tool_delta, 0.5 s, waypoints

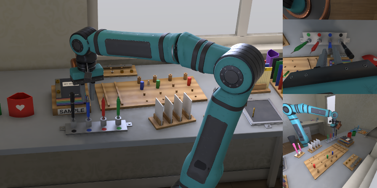R -165 913 1454, 1 100 -1, -92 0 -38, 20. Camera 1047, 2 52 85, 100 -3 0

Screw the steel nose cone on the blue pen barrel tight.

R500500500500499362500
